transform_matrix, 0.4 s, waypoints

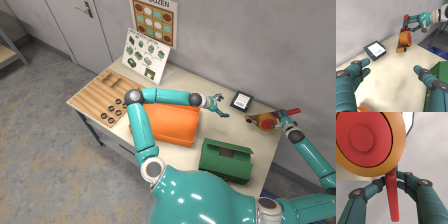R 697 -321 157, 87 16 -47, 35 48 81, 16, tips 0 -18 146, 12 15 146, -12 15 146. L 573 14 237, 50 -66 -57, -83 -55 -9, 95, tips 0 57 145, 12 -56 146, -12 -56 146. Base. Camera -134 79 1117, 52 21 -83, 36 -93 -1
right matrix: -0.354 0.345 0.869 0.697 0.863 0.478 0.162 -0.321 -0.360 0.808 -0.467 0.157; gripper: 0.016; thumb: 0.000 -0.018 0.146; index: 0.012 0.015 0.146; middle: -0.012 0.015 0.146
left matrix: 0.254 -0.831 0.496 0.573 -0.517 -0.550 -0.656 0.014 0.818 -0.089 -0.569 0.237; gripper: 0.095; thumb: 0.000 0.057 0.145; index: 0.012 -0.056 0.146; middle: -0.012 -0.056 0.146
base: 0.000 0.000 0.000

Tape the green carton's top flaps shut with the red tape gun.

right matrix: -0.393 0.139 0.909 0.703 0.717 0.665 0.208 -0.338 -0.576 0.733 -0.361 0.160; gripper: 0.001; thumb: 0.000 0.010 0.132; index: 0.012 -0.010 0.134; middle: -0.012 -0.004 0.138
left matrix: 0.254 -0.830 0.496 0.573 -0.517 -0.550 -0.656 0.014 0.818 -0.090 -0.569 0.237; gripper: 0.096; thumb: 0.000 0.056 0.145
